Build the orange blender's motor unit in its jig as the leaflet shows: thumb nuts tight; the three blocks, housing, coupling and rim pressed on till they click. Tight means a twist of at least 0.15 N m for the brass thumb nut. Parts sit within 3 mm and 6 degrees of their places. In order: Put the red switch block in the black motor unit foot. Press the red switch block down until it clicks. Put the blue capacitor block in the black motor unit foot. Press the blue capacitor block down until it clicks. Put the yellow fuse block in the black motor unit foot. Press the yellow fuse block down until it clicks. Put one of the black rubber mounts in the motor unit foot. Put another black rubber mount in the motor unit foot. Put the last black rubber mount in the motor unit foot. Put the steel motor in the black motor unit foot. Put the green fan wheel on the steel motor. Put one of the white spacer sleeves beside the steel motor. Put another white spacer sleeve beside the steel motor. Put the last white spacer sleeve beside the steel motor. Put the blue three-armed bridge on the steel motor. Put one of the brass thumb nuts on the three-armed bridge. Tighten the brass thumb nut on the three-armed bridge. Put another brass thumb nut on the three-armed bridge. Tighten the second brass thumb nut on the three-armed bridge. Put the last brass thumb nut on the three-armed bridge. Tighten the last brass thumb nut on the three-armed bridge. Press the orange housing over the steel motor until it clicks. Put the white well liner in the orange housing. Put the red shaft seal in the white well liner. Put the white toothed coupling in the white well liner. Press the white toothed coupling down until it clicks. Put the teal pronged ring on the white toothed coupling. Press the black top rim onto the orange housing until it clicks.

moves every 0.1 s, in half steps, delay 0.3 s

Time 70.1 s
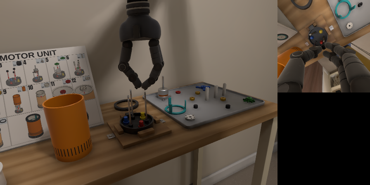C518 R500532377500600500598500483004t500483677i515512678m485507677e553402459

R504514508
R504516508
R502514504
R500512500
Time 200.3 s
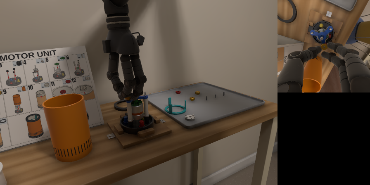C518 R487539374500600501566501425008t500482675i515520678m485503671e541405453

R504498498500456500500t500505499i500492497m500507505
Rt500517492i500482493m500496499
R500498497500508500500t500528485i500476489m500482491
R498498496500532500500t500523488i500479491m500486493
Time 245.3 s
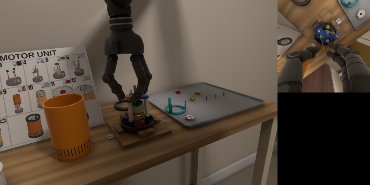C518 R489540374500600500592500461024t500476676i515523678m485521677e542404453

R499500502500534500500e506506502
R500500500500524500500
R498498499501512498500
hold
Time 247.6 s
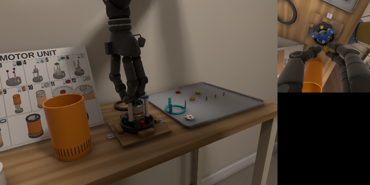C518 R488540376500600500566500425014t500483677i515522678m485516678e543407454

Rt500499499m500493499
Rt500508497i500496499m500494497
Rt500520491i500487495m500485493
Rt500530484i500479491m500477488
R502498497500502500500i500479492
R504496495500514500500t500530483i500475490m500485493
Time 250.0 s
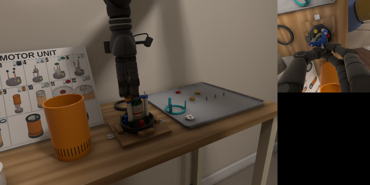C518 R488540376500600500521500402000t500496672i515515676m485495669e545409455

Ri500508501m500525508
Ri500507501m500528510
Rt500493502m500532511
R501506491500498500500t500491502m500536511
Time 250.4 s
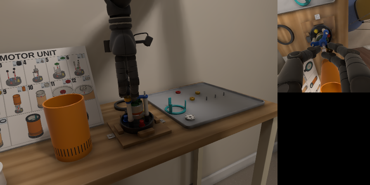C518 R488539377500600500521500402010t500480675i515522678m485503670e545409455

R501506491500474500500m500540511
R500506490500446500500t500489503m500544511
R503508490500434497500m500545511e492492497
R506512492500438497500t500502501i500499499m500522509
R506514492501460498500t500507499m500509506
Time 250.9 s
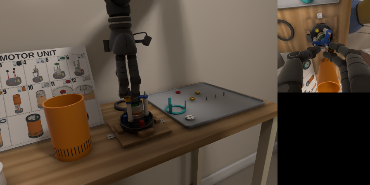C518 R487539377499600500535500406019t500477676i515528679m485509672e545408455

Rt500508499i500494498m500504504
Rt500508499m500504504
Rt500506500m500505505
Rt500506500m500506506
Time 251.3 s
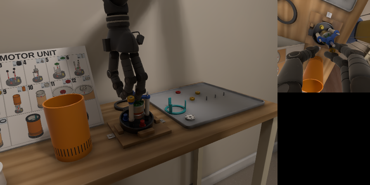C518 R487538375500600499566499425025t500476677i515535680m485510674e544406454

R504510495t500506500m500507507
Rt500506499m500507506
Rt500506499m500505505
Rt500506500
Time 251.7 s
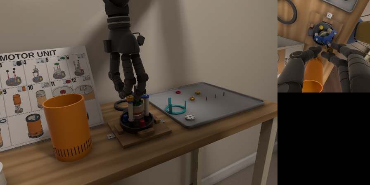C518 R487539376500600499566499425011t500483677i515532678m485501672e544406454

Rt500501500i500499500m500509505
Rt500503498i500496499m500506503
Rt500504498i500495499m500505503
hold
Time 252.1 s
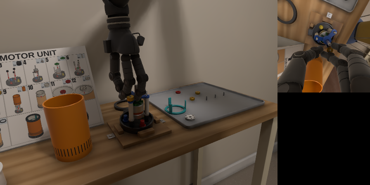C518 R487539376500600499566499425005t500488677i515532678m485500674e544406454

hold
hold
hold
hold
hold
hold
hold
hold
Rm500506503
hold
Rt500503498
hold
hold
Rt500503499
Rm500507503
hold
Rt500503499
hold
hold
hold
Rm500507504
Rt500502499
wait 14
R504506498502502501500
R504506498502514501500
R504506498503526500500
R503506500503532500500
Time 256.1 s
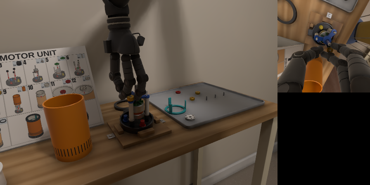C518 R487539376500600499566499425005t500488676i515530678m485500674e543406454

R503506500503534500500
R503506500502536501500
R501506498502536501500e506508505
R503506500501534498500
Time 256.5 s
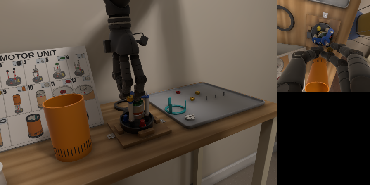C518 R488539376500600500550500413005t500488676i515530678m485501674e544407455

R501506498501532498500t500502499
R501506498503520500500
Rm500504502
Rt500502499
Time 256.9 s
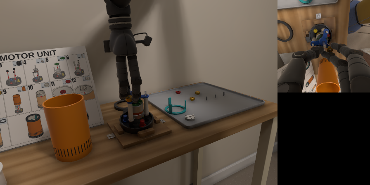C518 R488539376500600499526499403005t500489676i515531678m485502675e545409455

Rt500513494i500486497m500495499
Rt500525487i500476493m500486494
Rt500530482i500471490m500482490
Rt500522487i500477492m500487493
Rt500516490i500481493m500491495
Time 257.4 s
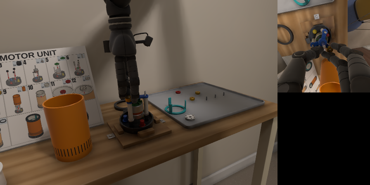C518 R488539376500600500521500402004t500490676i515531678m485502675e545409455

Rt500508494i500484495m500498498
Rt500492500i500489498m500513503
Rt500480503i500494500m500524505
Rt500479503m500527506
Rt500483503i500492499m500530507
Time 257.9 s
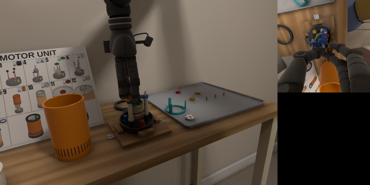C518 R488540376500600500521500402000t500495674i515528678m485500674e545409455

Ri500489498m500531507
Rt500491502i500487497m500533508
R501506496500500500500t500491503i500485497m500536509
R501504496500476500500t500492503i500483497m500538509
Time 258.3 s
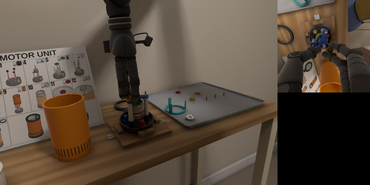C518 R488539376500600500521500402016t500480675i515531680m485506672e545409455

R502504494502448501500t500492503i500482496m500541509
R500506493502436501500i500479495m500543509e495492496
R501508491500436500500t500502500i500485495m500526509
R505508494500456500500t500507499i500490497m500512507
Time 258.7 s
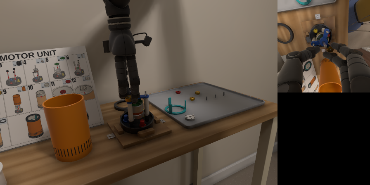C518 R488539376501600500528500404022t500476676i515533680m485509672e545409455

Rt500508499i500492497m500507506
Rt500507499i500494498m500506505
Rt500506499i500496498m500506505
Rt500506500m500506505
